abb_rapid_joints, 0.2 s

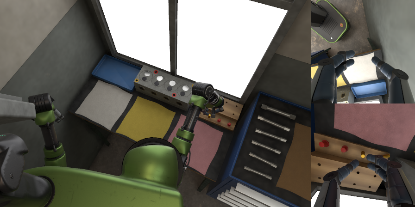R joints 28 12 96 -36 -92 -116, 470 -501 74, 0 3 -100, 15 99 3, 18, tips 0 -18 145, 12 16 146, -12 17 146. L joints 0 4 131 -25 -102 -153, 468 268 214, 0 0 -100, 76 64 0, 40, tips 0 29 146, 12 -28 147, -12 -28 147. Torso joints 648. Base. Camera -28 -263 1247, 44 4 -90, -6 -100 -7
T_ROB_R: MoveAbsJ [28.4,12.1,95.7,-35.9,-92.2,-116.3], vmax, fine, tool0;
T_ROB_R: g_MoveTo 17.7;
T_ROB_R: Set_thumb [0.0,-18.2,145.2];
T_ROB_R: Set_index [11.5,16.3,146.5];
T_ROB_R: Set_middle [-11.5,17.0,146.4];
T_ROB_L: MoveAbsJ [0.4,4.3,131.5,-24.8,-101.7,-152.8], vmax, fine, tool0;
T_ROB_L: g_MoveTo 40.0;
T_ROB_L: Set_thumb [0.0,29.1,145.6];
T_ROB_L: Set_index [11.5,-28.0,146.6];
T_ROB_L: Set_middle [-11.5,-28.0,146.6];
Set_torso [648.3];
Set_base [0.0,0.0,0.0];

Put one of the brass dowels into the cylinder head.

T_ROB_R: MoveAbsJ [28.5,11.9,95.2,-35.9,-91.7,-115.9], vmax, fine, tool0;
T_ROB_R: g_MoveTo 18.2;
T_ROB_R: Set_thumb [0.0,-18.5,145.3];
T_ROB_R: Set_index [11.5,16.6,146.6];
T_ROB_R: Set_middle [-11.5,17.4,146.5];
T_ROB_L: g_MoveTo 39.8;
T_ROB_L: Set_thumb [0.0,28.9,145.9];
T_ROB_L: Set_index [11.5,-27.8,146.9];
T_ROB_L: Set_middle [-11.5,-27.8,146.9];
Set_base [-0.1,-0.2,0.0];
